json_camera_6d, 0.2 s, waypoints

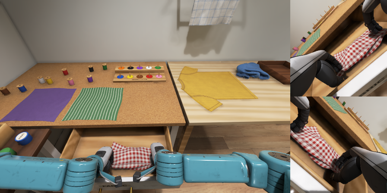R 42 271 525, 0 80 60, -4 -60 80, 26, tips 15 26 124, 21 67 125, 4 67 125. L -145 282 513, 0 80 61, 4 61 -79, 26, tips 15 -26 125, 21 -68 125, 4 -67 125. Base. Head 0 40. Camera 1260, 0 -76 -64
{"right": {"position": [0.042, 0.271, 0.525], "rotation": [-0.999, 0.025, -0.033, -0.041, -0.603, 0.796], "gripper": 0.026, "thumb": [0.015, 0.026, 0.124], "index": [0.021, 0.067, 0.125], "middle": [0.004, 0.067, 0.125]}, "left": {"position": [-0.145, 0.282, 0.513], "rotation": [0.999, -0.024, 0.031, 0.039, 0.606, -0.795], "gripper": 0.026, "thumb": [0.015, -0.026, 0.125], "index": [0.021, -0.068, 0.125], "middle": [0.004, -0.067, 0.125]}, "base": [0.000, 0.000, 0.000], "head": [0.000, 0.700]}

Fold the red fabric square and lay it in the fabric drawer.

{"right": {"position": [0.042, 0.264, 0.519], "rotation": [-0.999, 0.025, -0.033, -0.041, -0.604, 0.796], "gripper": 0.026, "thumb": [0.015, 0.026, 0.124], "index": [0.021, 0.067, 0.125], "middle": [0.004, 0.067, 0.125]}, "left": {"position": [-0.145, 0.274, 0.508], "rotation": [0.999, -0.024, 0.031, 0.039, 0.606, -0.794], "gripper": 0.026, "thumb": [0.015, -0.026, 0.125], "index": [0.022, -0.068, 0.126], "middle": [0.004, -0.067, 0.125]}, "base": [0.000, 0.000, 0.000], "head": [0.001, 0.700]}
